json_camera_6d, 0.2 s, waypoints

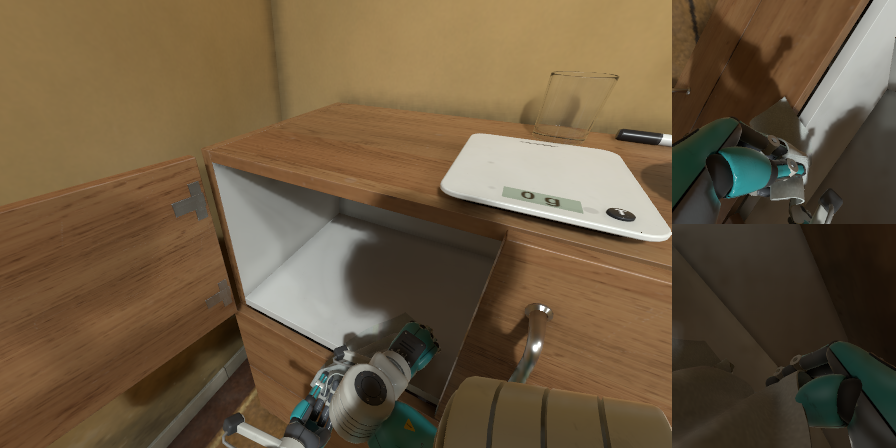R 126 181 445, 44 40 80, 54 -83 12, 0, tips 9 31 80, 13 36 83, 2 36 82, -8 30 80, -18 32 72. L -17 214 400, 45 -72 53, -2 -60 -80, 0, tips 10 -29 83, 14 -35 83, 3 -30 83, -8 -28 80, -18 -30 72. Head -60 33. Camera 939, 0 -84 -55
{"right": {"position": [0.126, 0.181, 0.445], "rotation": [-0.716, -0.385, 0.582, 0.543, -0.832, 0.117], "gripper": 0.000, "thumb": [0.009, 0.031, 0.080], "index": [0.013, 0.036, 0.083], "middle": [0.002, 0.036, 0.082], "ring": [-0.008, 0.030, 0.080], "little": [-0.018, 0.032, 0.072]}, "left": {"position": [-0.017, 0.214, 0.400], "rotation": [-0.892, -0.349, 0.288, -0.022, -0.603, -0.797], "gripper": 0.000, "thumb": [0.010, -0.029, 0.083], "index": [0.014, -0.035, 0.083], "middle": [0.003, -0.030, 0.083], "ring": [-0.008, -0.028, 0.080], "little": [-0.018, -0.030, 0.072]}, "head": [-1.046, 0.576]}

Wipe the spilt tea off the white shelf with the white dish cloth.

{"right": {"position": [0.120, 0.182, 0.440], "rotation": [-0.724, -0.382, 0.574, 0.533, -0.838, 0.115], "gripper": 0.000, "thumb": [0.012, 0.042, 0.075], "index": [0.013, 0.027, 0.078], "middle": [0.003, 0.032, 0.081], "ring": [-0.008, 0.031, 0.080], "little": [-0.018, 0.032, 0.072]}, "left": {"position": [-0.024, 0.213, 0.397], "rotation": [-0.889, -0.357, 0.286, -0.020, -0.594, -0.804], "gripper": 0.000, "thumb": [0.012, -0.051, 0.072], "index": [0.013, -0.021, 0.078], "middle": [0.003, -0.023, 0.080], "ring": [-0.008, -0.029, 0.080], "little": [-0.018, -0.031, 0.072]}, "head": [-1.046, 0.577]}
